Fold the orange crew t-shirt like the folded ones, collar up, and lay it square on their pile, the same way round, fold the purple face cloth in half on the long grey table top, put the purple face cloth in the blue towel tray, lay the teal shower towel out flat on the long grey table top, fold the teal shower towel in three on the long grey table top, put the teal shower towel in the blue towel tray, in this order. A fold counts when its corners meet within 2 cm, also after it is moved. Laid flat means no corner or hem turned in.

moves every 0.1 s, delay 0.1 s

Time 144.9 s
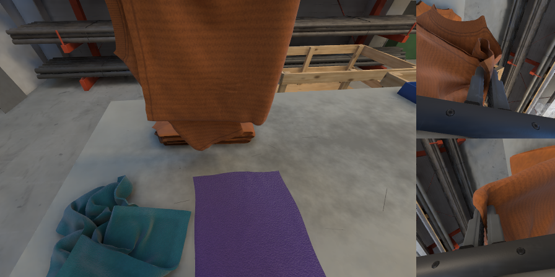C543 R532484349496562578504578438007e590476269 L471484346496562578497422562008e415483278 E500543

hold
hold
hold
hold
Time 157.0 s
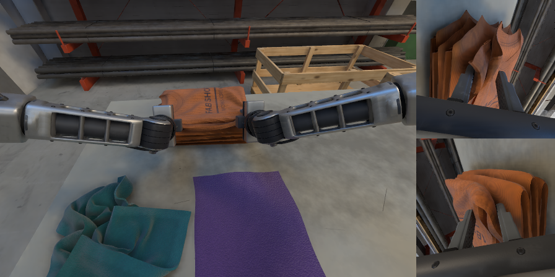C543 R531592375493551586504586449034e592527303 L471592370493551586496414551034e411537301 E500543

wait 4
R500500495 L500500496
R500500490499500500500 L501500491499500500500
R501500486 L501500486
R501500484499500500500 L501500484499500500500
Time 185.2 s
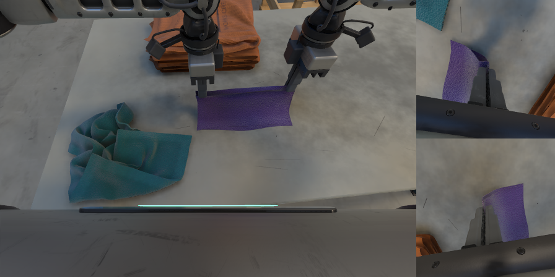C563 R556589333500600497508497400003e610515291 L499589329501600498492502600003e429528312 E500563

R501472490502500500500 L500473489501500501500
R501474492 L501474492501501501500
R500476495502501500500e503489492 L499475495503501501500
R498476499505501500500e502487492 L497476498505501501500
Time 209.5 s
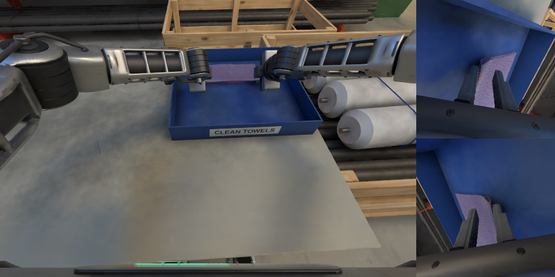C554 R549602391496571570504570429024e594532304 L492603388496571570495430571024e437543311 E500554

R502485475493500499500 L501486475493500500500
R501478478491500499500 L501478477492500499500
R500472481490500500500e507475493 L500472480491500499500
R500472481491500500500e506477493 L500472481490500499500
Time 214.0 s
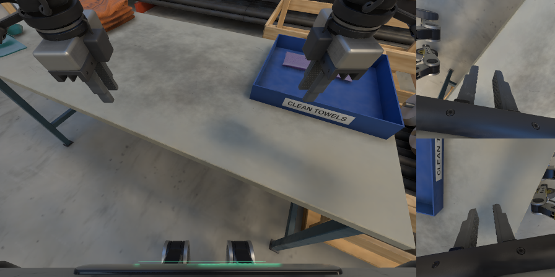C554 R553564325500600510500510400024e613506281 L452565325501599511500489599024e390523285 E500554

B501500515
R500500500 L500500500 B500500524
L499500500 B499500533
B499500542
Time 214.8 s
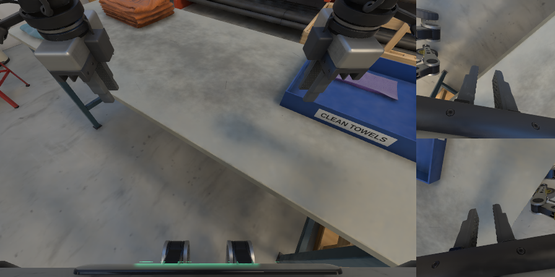C554 R552564325500600510500510400024e612506284 L452565325501599511500489599024e388523282 E500554

B500500572
B500500575
L500500499 B500500577
B500500579
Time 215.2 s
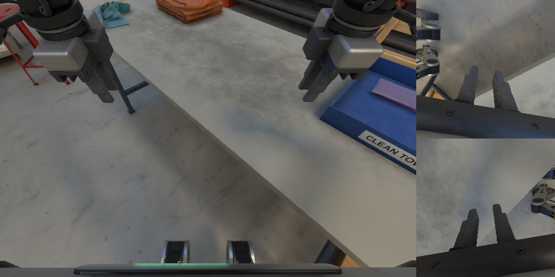C554 R552564325500600510500510400024e612506284 L452565325501599511500489599024e388523281 E500554

R499500501 B500500580
B500500579
R500500500 B500500578
B500500576
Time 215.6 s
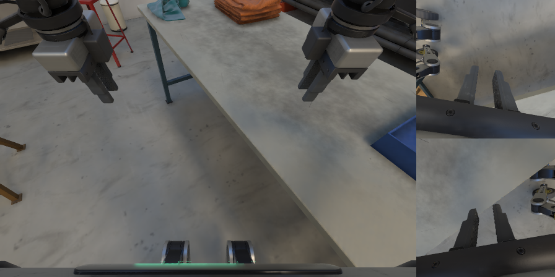C554 R552564325500600510500510400024e611506285 L452565325501599511500489599024e388523281 E500554

B500500572
B500500568
B500500563
B500500557
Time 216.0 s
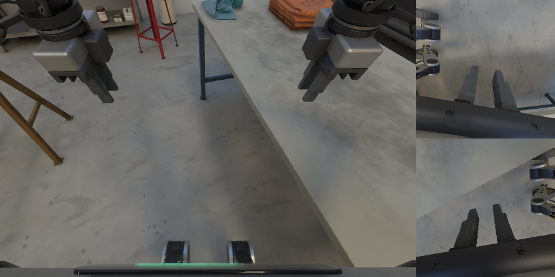C554 R552564325500600510500510400024e612506284 L452565325501599511500489599024e388523282 E500554

B500500551
L501500500 B500500544
R501500499 B500500536
L501500501 B500500527
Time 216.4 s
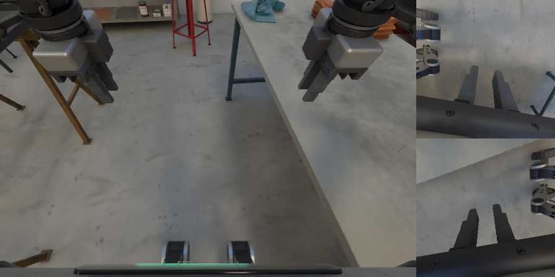C554 R552564325500600510500510400024e613506282 L452565325501599511500489599024e389523283 E500554

B500500519
B500500511
R501500500 B501500503
B504500499
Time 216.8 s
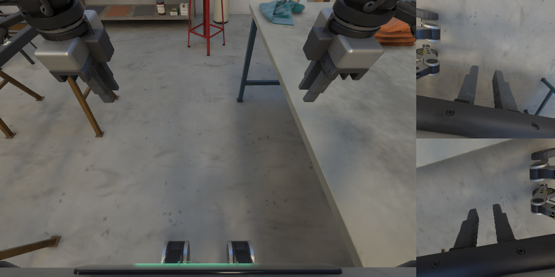C554 R553564325500600510500510400024e614506281 L452565325501599511500489599024e390523285 E500554

B508500499
B512500500
B516500501
B520500501
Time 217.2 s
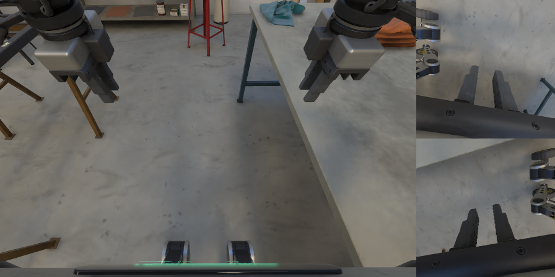C554 R553564325500600510500510400024e614506282 L452565325501599511500489599024e390523286 E500554

B524500500
B529500500
B533500500
B536500500
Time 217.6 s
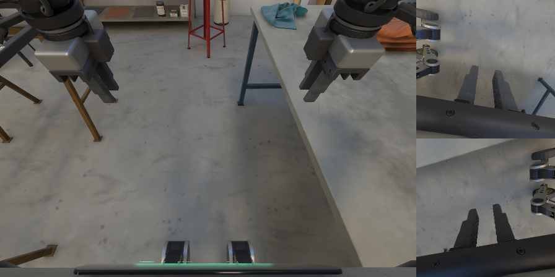C554 R553564325500600510500510400024e614506283 L452565325501599511500489599024e390523287 E500554

B539500500
B543500500
B547500500
B550500500
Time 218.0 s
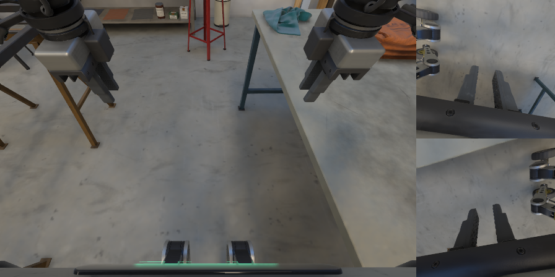C554 R553564325500600510500510400024e614506284 L452565325501599511500489599024e390523288 E500554

B553500500
B556500500
B558500500
B561500500
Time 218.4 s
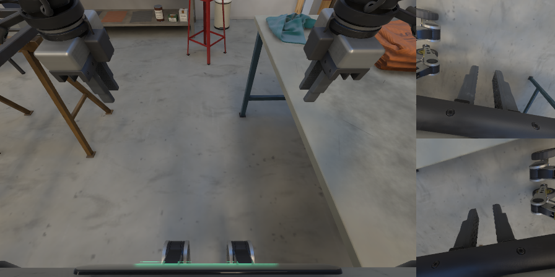C554 R553564325500600510500510400024e614506284 L452565325501599511500489599024e390523288 E500554

B563500500
B565500501
B567500501
B569500500
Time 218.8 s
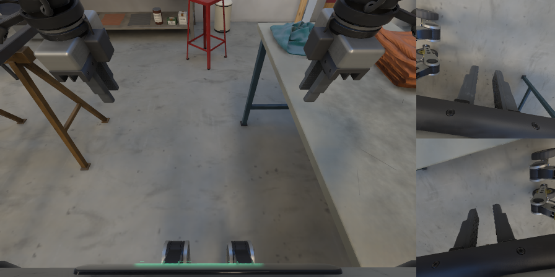C554 R553564325500600510500510400024e613506285 L452565325501599511500489599024e390523289 E500554

B570500500
B571500500
B572500500
B573500500
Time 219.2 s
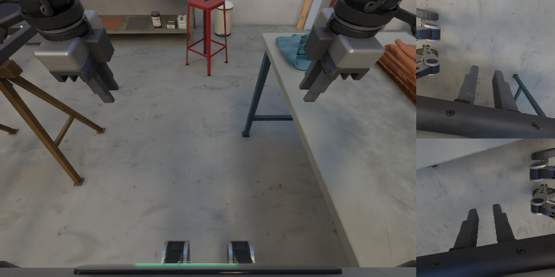C554 R553564325500600510500510400024e614506285 L452565325501599511500489599024e390523289 E500554

B574500500
B574500500
B574500500
B573500500
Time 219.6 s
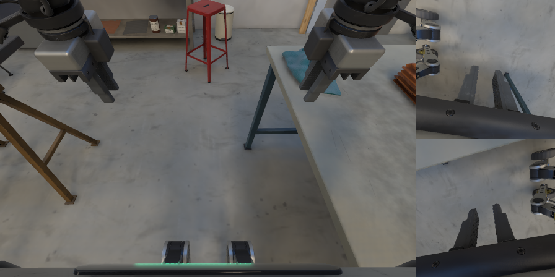C554 R553564325500600510500510400024e614506285 L452565325501599511500489599024e390523289 E500554

B573500500
B572500500
B571500500
B570500501
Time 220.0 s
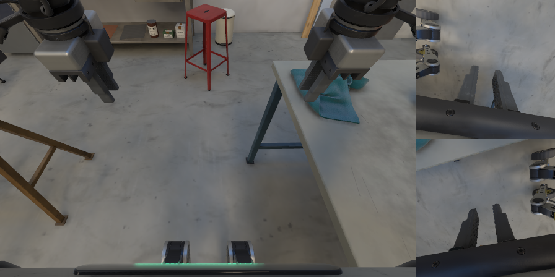C554 R553564325500600510500510400024e614506285 L452565325501599511500489599024e390523289 E500554

B568500501
B566500500
B565500500
B563500500
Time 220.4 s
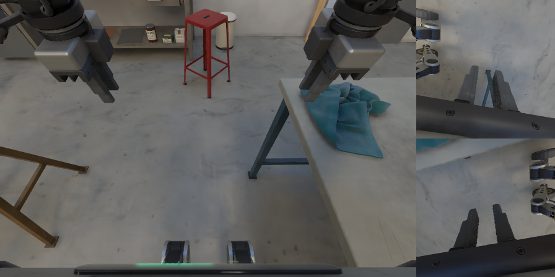C554 R553564325500600510500510400024e613506285 L452565325501599511500489599024e390523288 E500554

B560500500
B558500500
B555500500
B552500500
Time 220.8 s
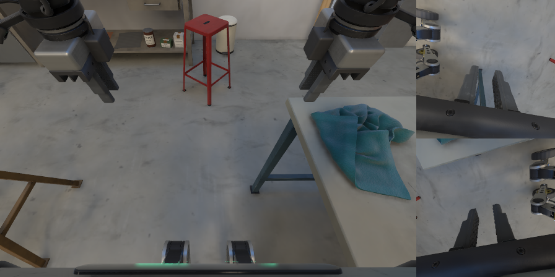C554 R553564325500600510500510400024e614506284 L452565325501599511500489599024e390523288 E500554

B549500500
B546500500
B542500500
B538500500
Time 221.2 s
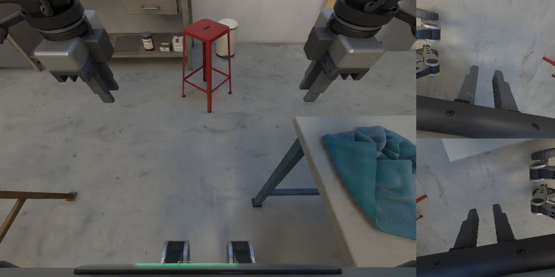C554 R553564325500600510500510400024e614506283 L452565325501599511500489599024e390523287 E500554

B535500500
B531500500
B527500500
B523500500
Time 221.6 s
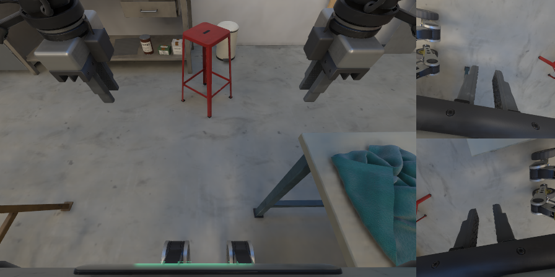C554 R553564325500600510500510400024e614506282 L452565325501599511500489599024e390523286 E500554

B519500500
B515500500
B511500500
B507500500
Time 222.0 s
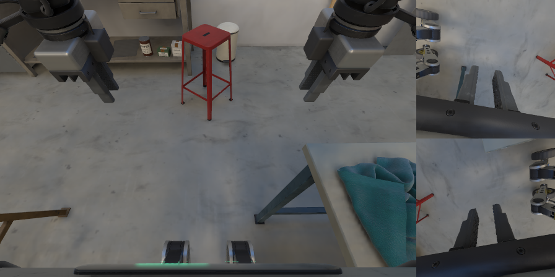C554 R553564325500600510500510400024e614506281 L452565325501599511500489599024e390523285 E500554

hold
B501500497
B501500491
B503500484
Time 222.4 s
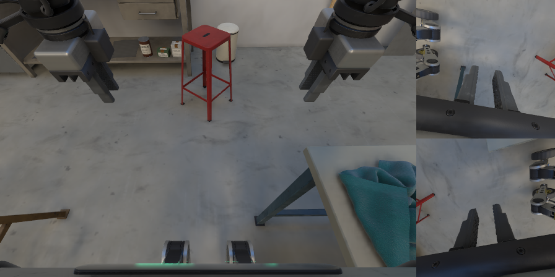C554 R553564325500600510500510400024e614506281 L452565325501599511500489599024e390523286 E500554

B504500477
L501500501 B505500470
B506500464
R501500500 L501500500 B507500458
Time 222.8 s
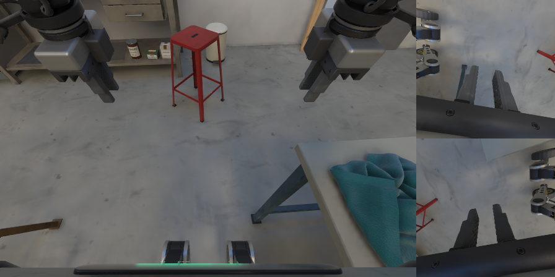C554 R553564325500600510500510400024e614506280 L452565325501599511500489599024e391523287 E500554

B508500453
B508500448
B509499442
B510499437
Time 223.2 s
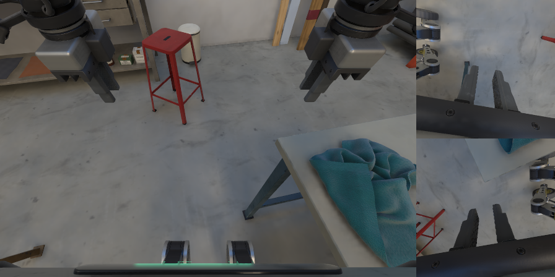C554 R553564325500600510500510400024e615506279 L453565325501599511500489599024e392523288 E500554

B511499434
B511500430
R500500499 B512500426
L501500500 B512499423
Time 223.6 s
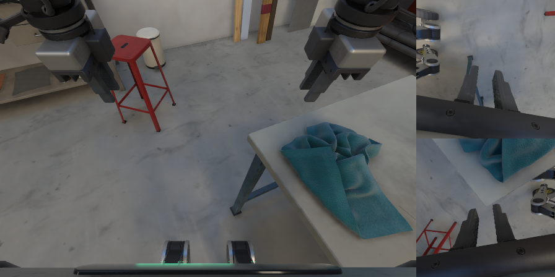C554 R553564325500600510500510400024e615506278 L453565325501599511500489599024e392523289 E500554

R501500500500501500500 B513499422
B513499420
B513499418
B513499417
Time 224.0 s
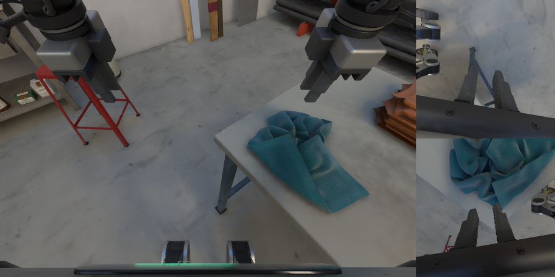C554 R553564325500600510500510400024e616506277 L453565325501599511500489599024e392523290 E500554

B513499418
B513499418
B513499419
B513499421
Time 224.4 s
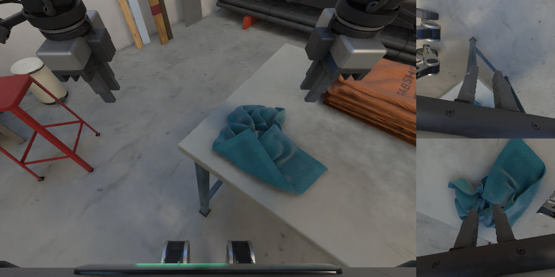C554 R553564325500600510500510400024e616506278 L453565325501599511500489599024e392523289 E500554

B512499423
B512499425
B512499428
B511499432
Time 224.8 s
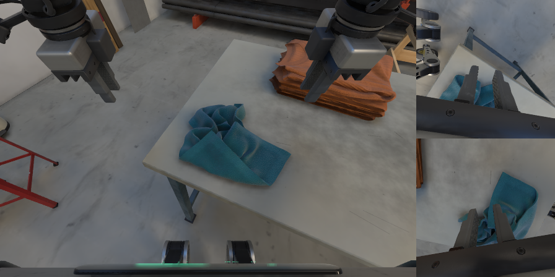C554 R553564325500600510500510401024e615507278 L453565325501599511500489599024e392523289 E500554

B510499436
B509500440
B509500445
R499500500 L499500500 B508500450
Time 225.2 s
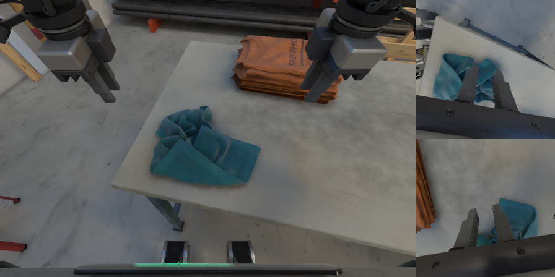C554 R553564325500600510500510400024e615507279 L453565325500599511500489599024e391523288 E500554

Re498496500 Le500496499 B507499456
B506500462
L500499500500500500500 B505500468
L499500500 B504500474
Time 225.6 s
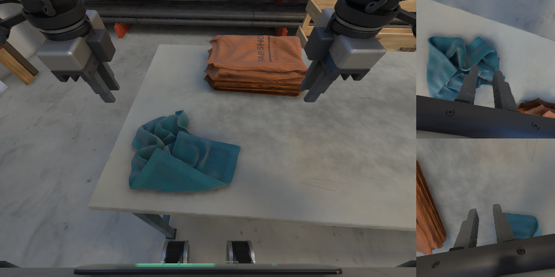C554 R553564325500600510500510400024e614506279 L453565325500599511500489599024e391522286 E500554

B503500481
R500500500 B502500488
R499500501 L499500499 B501500494
R499500501
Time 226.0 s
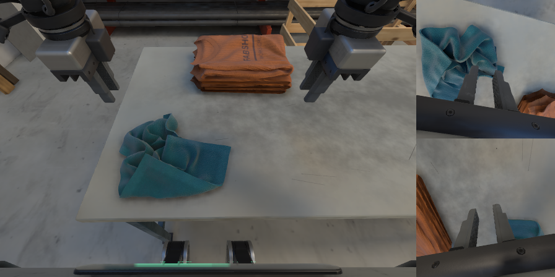C554 R553564325500600510500510400024e613506280 L452565325500599511500489599024e390522285 E500554

R499500500500499500500
hold
hold
hold
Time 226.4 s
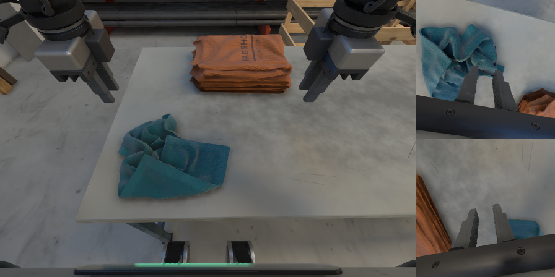C554 R553564325500600510500510400024e613506281 L452565325500599511500489599024e390522285 E500554

E509503
E525509
E537513
E533511
hold
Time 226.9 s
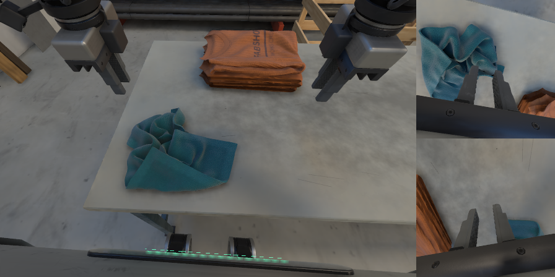C556 R562564320501600510490510401024e617505269 L462565330502599510511489599024e396522297 E506556

hold
hold
hold
hold
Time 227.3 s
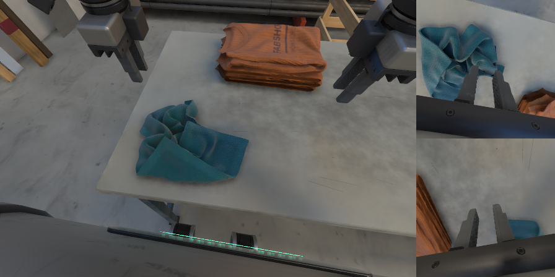C557 R566564317501600510485510402024e619505264 L467564332502599510515489598024e399522302 E509557

hold
R498502498499497500522 L506502498496502501512
R496505495499493500500 L512504495492503502500
R494508494498491500500 L517506494489505504500
R492509493498489500500 L520508493487506504500
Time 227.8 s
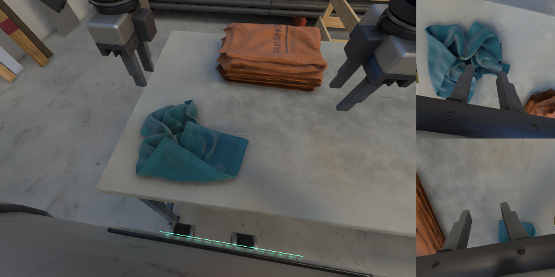C557 R564566315501600508494508401046e619506265 L471566330499600500520500598036e405522307 E509557

R491510492498488500500 L521508492486506504500
R491510492498488500500 L519508492486506505500
R491510493498488500500 L517508493486506505500
R491510494497488499500 L515508493486506504500e527499512
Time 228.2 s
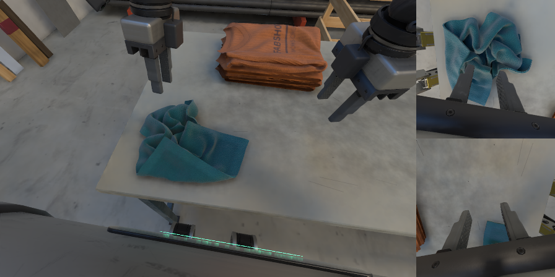C557 R560570312500600505512505401046e618507267 L480570327491597478528523593036e417523314 E509557

R491510496497488499500 L512508494486506504500e524495509
R491511496498488500500 L510508494486506504500e525494508
R491511497498488500500 L507508495486506504500e524496507
R491510499498487500500 L504508496487506504500e520498505
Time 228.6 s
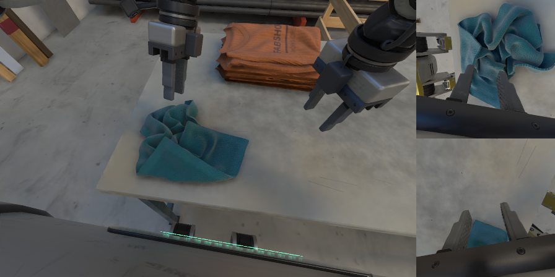C557 R556575310500600501531501405046e616508271 L484573324482589459534545583036e428521318 E509557

R491510501499486501500 L501508497490504503500e514499503
R491510502500485501500 L499509498494502502500e509499502
R490510502501485501500 L499509497497502501500e504500501
R489510502502484502500 L498510496498502501500e503501501
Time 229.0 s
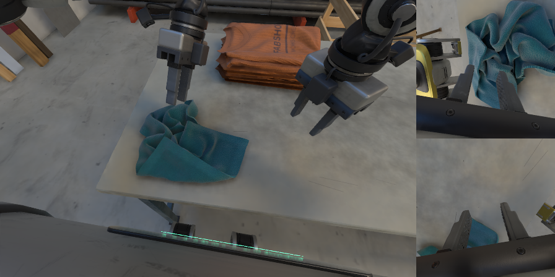C557 R552580311499600501552501414046e614510275 L484577323476584450536555575036e433521319 E509557

R489511502502484502500 L498511495498501502500e504501501
R489511503501484501500 L499511494497501501500e502500500
R489511503501484501500 L498511494497501501500
R488511503502484502500 L496511493498501502500
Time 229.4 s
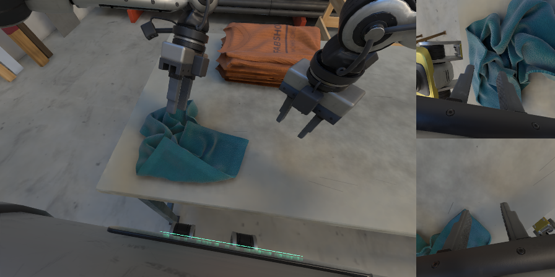C557 R547584312496600502571504430046e611513279 L483582321474581447536559572036e434522319 E509557

R488511502502484502500 L496511492498501501500
R487511503501485501500 L495511493497501501500
R487511503501485501500e491503510 L494512492497501501500
R487511503502485501500 L495512492497501501500
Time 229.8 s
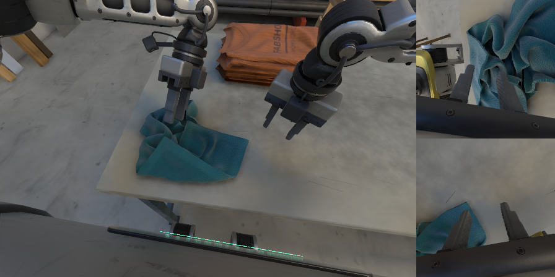C557 R541589313493600503586507449046e608515283 L481587317471578445536562569036e433525319 E509557

R490509502501488501500 L496509493498501501500
R493506502500492501500 L497506496499501501500
R497502501501496501500 L498503498
R499501500
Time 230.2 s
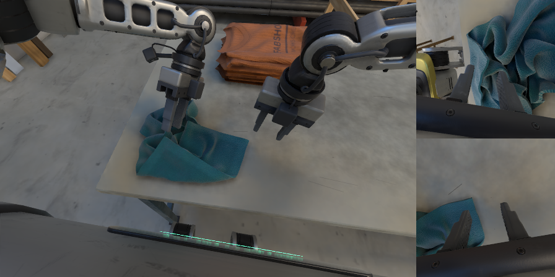C557 R538592314492600504592509462046e606517285 L480590315470577443536564567036e433527319 E509557

R500500500500500500500
hold
L500500500
L499502498
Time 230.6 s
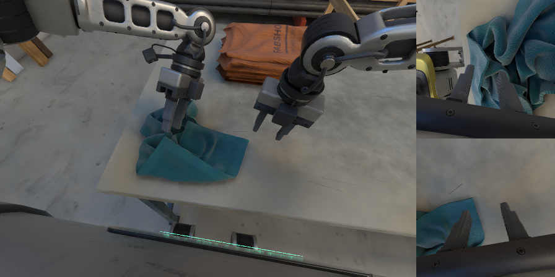C557 R538592314492600504592509462046e606517285 L480590315470577443536564567036e433527320 E509557

L499504496
L498507495
L497508493
L497509492
